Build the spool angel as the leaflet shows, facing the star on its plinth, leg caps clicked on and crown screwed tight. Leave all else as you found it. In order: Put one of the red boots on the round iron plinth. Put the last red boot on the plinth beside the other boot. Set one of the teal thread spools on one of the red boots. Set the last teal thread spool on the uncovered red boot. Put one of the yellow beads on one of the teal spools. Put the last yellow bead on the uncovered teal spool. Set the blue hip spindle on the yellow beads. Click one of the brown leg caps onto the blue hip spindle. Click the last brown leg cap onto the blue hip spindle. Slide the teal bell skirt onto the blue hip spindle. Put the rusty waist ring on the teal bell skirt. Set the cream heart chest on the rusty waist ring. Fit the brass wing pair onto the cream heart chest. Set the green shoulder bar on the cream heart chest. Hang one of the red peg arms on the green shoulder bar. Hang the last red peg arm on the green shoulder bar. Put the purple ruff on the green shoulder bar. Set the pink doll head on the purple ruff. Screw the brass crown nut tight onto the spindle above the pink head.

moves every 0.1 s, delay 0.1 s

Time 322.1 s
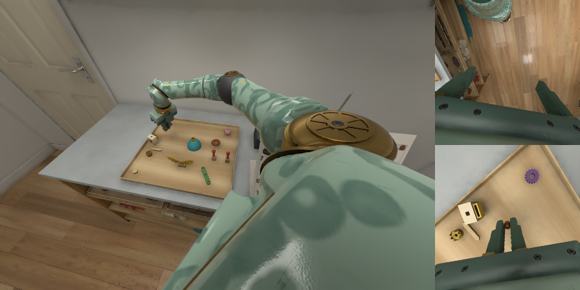C548 R440622386482597514559499581012e513554353 L406560217500600500444500417110e405513144 E445548

R563484493499501500500
R564483493499502500500
R564483494
R564484494499501499500
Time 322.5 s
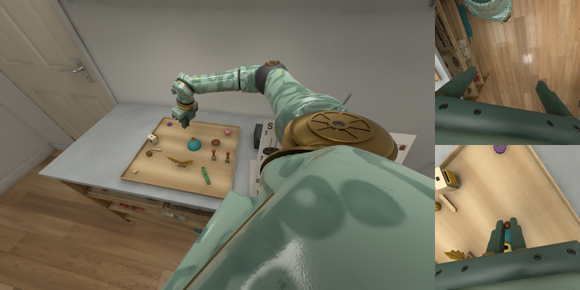C548 R465616384481597515560500580012e541549357 L406560217500600500444500417110e405513144 E445548

R564484494499501499500
R564483493499502500500
R564483493
R564484494499502499500
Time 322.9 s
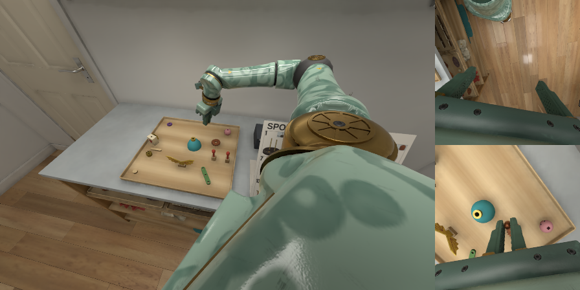C548 R491609382481597515562500579012e566544352 L406560217500600500444500417110e405513144 E445548

R564484495
R563484496
R564484497500501500500
R564484498500502500500e540492459
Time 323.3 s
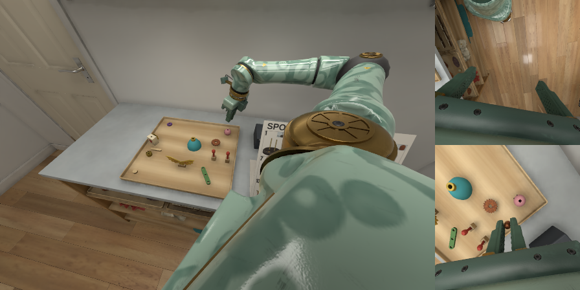C548 R517602380482597515563500578012e588539340 L406560217500600500444500417110e405513144 E445548

R564484498e535493458
R564484499499501500500e530494459
R564484501499502500500
R563484503
